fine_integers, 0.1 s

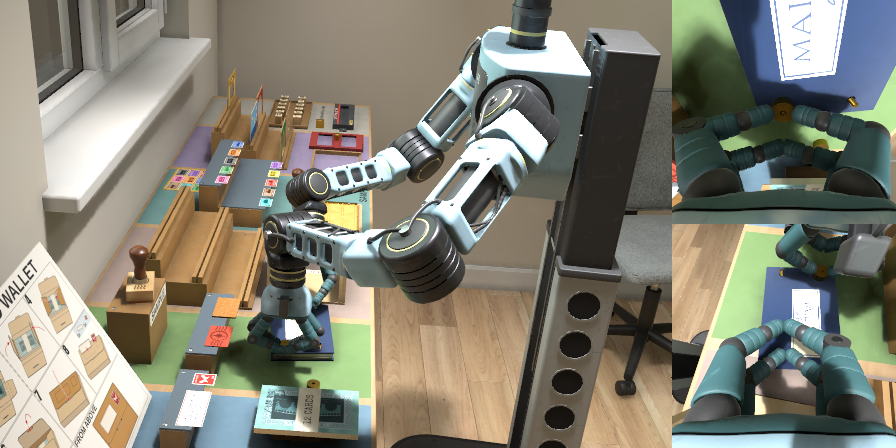R 379 140 44, -18 68 -71, 97 25 0, 0, tips 18 -6 130, 19 7 130, -19 8 130, -19 -5 130. L 402 285 13, -2 17 -99, -100 -8 1, 14, tips 19 14 107, 19 -16 107, -19 -5 104, -19 5 103. Base. Camera 208 1393 795, 10 -90 -42, -99 -13 6
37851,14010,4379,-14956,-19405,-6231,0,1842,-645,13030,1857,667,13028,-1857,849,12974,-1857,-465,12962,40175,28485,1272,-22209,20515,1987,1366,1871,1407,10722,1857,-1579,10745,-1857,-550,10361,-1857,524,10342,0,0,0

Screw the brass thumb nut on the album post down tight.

37865,13971,4135,-14977,-19392,-6183,0,1842,-513,12902,1857,342,12869,-1857,620,12893,-1857,-176,12859,40416,28515,999,-21226,21402,2018,0,1866,389,10099,1857,-52,9696,-1857,121,9806,-1857,-198,9789,-8,-11,2
